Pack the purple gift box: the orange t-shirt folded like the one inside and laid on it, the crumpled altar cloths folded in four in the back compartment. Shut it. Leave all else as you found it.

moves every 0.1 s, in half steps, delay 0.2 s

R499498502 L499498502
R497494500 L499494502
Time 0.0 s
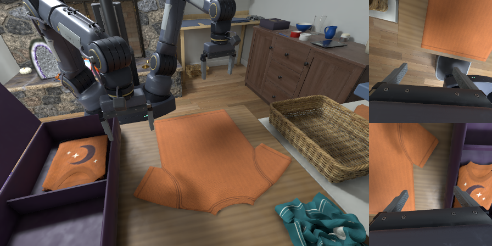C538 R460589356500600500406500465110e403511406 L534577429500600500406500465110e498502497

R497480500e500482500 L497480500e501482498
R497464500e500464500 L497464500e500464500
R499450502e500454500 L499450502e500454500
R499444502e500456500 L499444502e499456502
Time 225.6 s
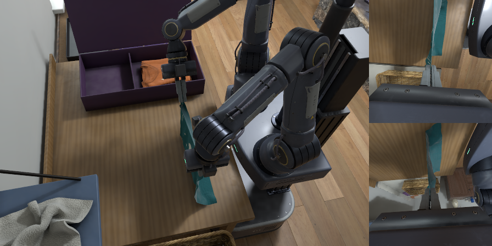C555 R504701408516571431597500522002e559619466 L519701343498600508598500522002e575623389

R469522493e466510462 L469522493
R469522493e466512465 L471522492
R471522495e467514468 L472522493
R472520493e468514472 L472520493
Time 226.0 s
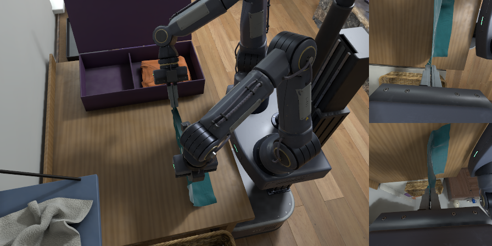C555 R497706407516571431597500523002e551621457 L512706342498600508598500522002e567625387

R474520494e469514475 L474520494
R474520494e469514475 L474518494
R474518494e470516476 L475518493
R475516493e472516480 L475516493
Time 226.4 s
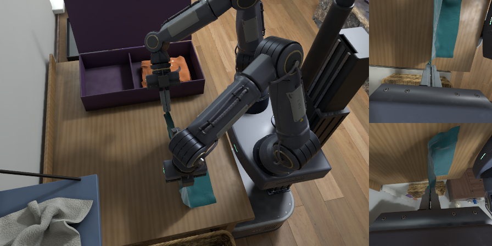C555 R491710405516571431597500522002e545624452 L506710340498600508598500522002e561627386

R475516496e474516482 L477516494
R477516497 L478516495
R480516497 L478514495
R481514495 L481514495
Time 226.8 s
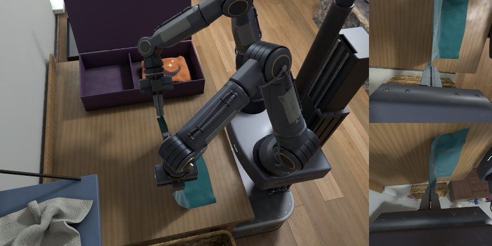C555 R485714404516571431597500522002e539627448 L500714339498600508598500522002e555630385

R483512496 L483512496
R483510496 L484512495
R485510496 L485510496
R488508498 L488508496
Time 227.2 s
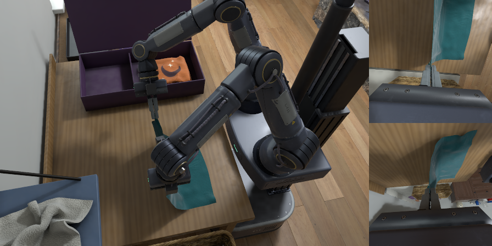C555 R481717403516571431597500522002e535630446 L496717338498600508598500522002e550632383

hold
hold
hold
hold
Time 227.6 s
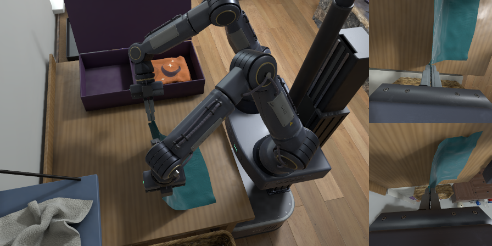C555 R479719402516571431597500522002e533631445 L494719337498600508598500522002e549633383

L502498501
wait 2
R506502502499502502500 L506502502499500502500
R513506506499502504500 L513506506499500504500
R522510508498500506500 L519510508499500507500e515492510
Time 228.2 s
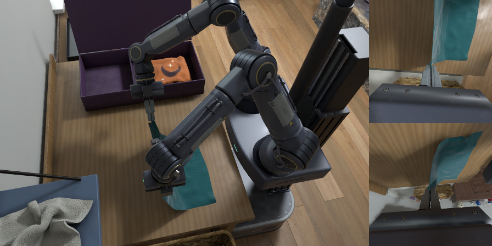C555 R479719402515571431598500522002e533631445 L494719337498600508598500522002e549633383

R524510509499500507500 L524512509498500509500
R525512510498500509500 L525516510498500509500
R530514511498500509500 L527516511498500509500
R532516511498500509500 L530516511497500507500
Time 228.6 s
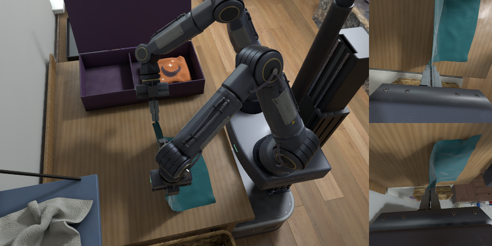C555 R484722404512571430597505522002e536629448 L498722339492599507597506522002e554630385

R535516510498500509500e517490508 L535514510497500507500
R538514510499500507500 L538514510499500507500
R541516510499500507500 L539514508499500507500e529486503
R541516510499500507500 L541516510498502509500e530486504
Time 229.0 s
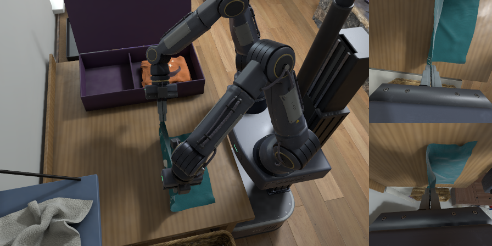C555 R491725406507570429597512522002e540626450 L505726341487599506597512523002e560627385

R539518508498500509500 L541518510497500507500e531486499
R541520510498500509500 L539520508498500509500e535486492
R540522511497500510500 L539522508497500510500e536486488
R538524510498500512500 L538524507497500510500e535486482
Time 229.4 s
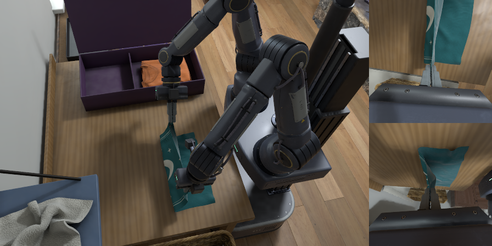C555 R499729408503570428596518522002e542625454 L513730343481598505596518522002e567624385

R537526509498500512500 L537526509497500510500e532486477
R535530508497500513500 L535528508498500512500e531486468
R532530508497500513500 L532528508497500513500e528486458
R528530507498500512500 L528530507496500512500
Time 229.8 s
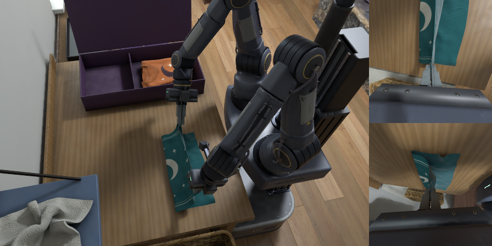C555 R506735410497568427594526521002e542625456 L520735345473596503594526522002e574621380

R525528507497500510500 L526530506497500510500
R523530506497500510500 L522530505497500510500
R520530503497500510500 L520530503497500510500
R516526503498500509500 L517526504498500509500
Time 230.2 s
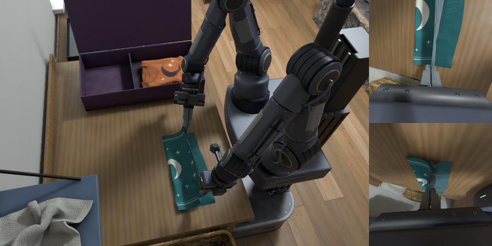C555 R512741411492566426592534520002e537627454 L525742346465594501592534521002e579619367

R510518503499500507500 L512516502499500507500
R507512503499500504500 L507512503
R507512503499500504500 L507512503500500503500
R507512503499500504500 L509512502499500504500
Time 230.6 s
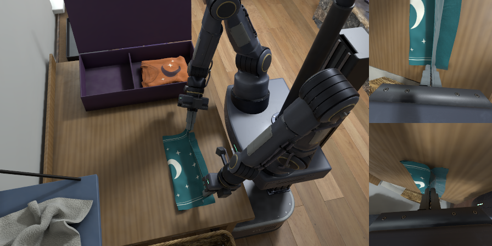C555 R514746411489565425590539520002e532630451 L528746346461592500590539521002e582621350

R509512502499500504500 L510512500
R507512501498500506500 L509512502498500506500
R506512502 L502508504
L500502503500500503500
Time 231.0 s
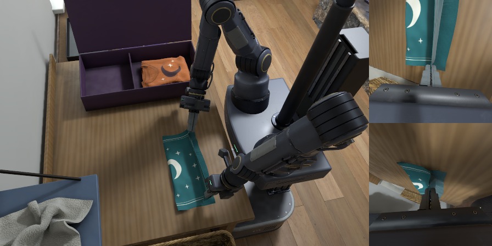C555 R515749411487564424589542520002e528634448 L530750346458591499589541520002e584624337

hold
hold
hold
hold
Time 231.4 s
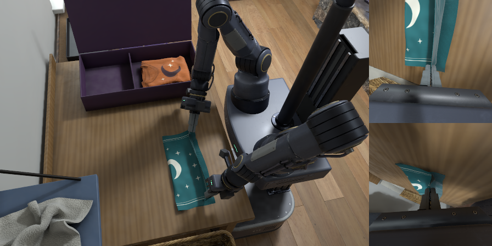C555 R516750412486564424588542520002e527635447 L530750347457590499588542520002e584625336

R502504501 L503504500499500502500
R502508501 L504510501499500504500
R502514501 L504516501498500506500
R503516503 L504516501498500509500
R503516503 L504516501498500509500
